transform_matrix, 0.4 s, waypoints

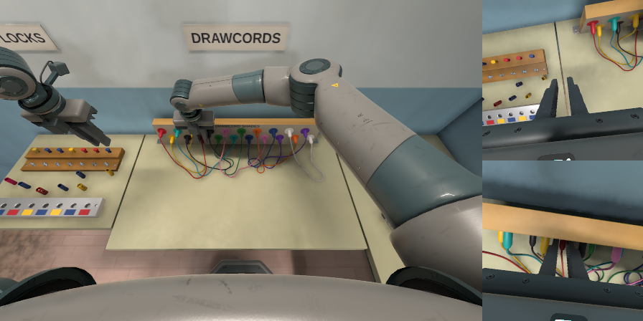R 632 158 55, 20 0 -98, 0 -100 0, 17. L 501 423 207, 21 0 -98, 0 -100 0, 20. Base. Head 0 56. Camera 127 3 663, 56 0 -83, 0 -100 0
right matrix: 0.979 0.000 0.203 0.632 0.000 -1.000 -0.003 0.158 0.203 0.003 -0.979 0.055; gripper: 0.017
left matrix: 0.978 0.001 0.207 0.501 0.000 -1.000 0.004 0.423 0.207 -0.004 -0.978 0.207; gripper: 0.020
base: 0.000 0.000 0.000
head: -0.001 0.978

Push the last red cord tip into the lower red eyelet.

right matrix: 0.977 0.006 0.211 0.602 0.006 -1.000 0.001 0.157 0.211 0.000 -0.977 0.099
left matrix: 0.979 -0.004 0.203 0.501 -0.005 -1.000 0.001 0.423 0.203 -0.002 -0.979 0.207
